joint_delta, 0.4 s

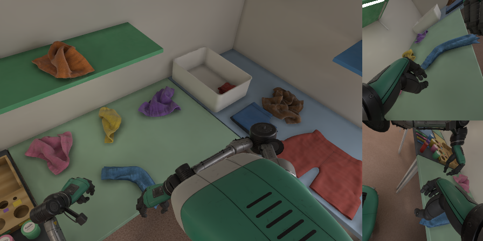R joints 78 51 -87 136 54 -57 31, 345 -6 72, -2 0 -100, 51 86 -1, 50, tips 15 14 124, 21 79 125, 4 79 125, -13 80 122, -28 82 110. L joints 30 16 -2 100 -121 85 134, 543 144 76, 13 -23 -96, -47 84 -27, 8, tips 15 -35 125, 21 -58 126, 4 -59 126, -13 -59 122, -28 -61 109. Torso joints 214. Base. Camera 9 265 1015, 48 -50 -72, -65 -75 9

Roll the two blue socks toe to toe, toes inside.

R496508504507481484535501t500499500i500500500m500501500r500500500l500502500 L509491493486501490493501i500499500r500501500 B500500500
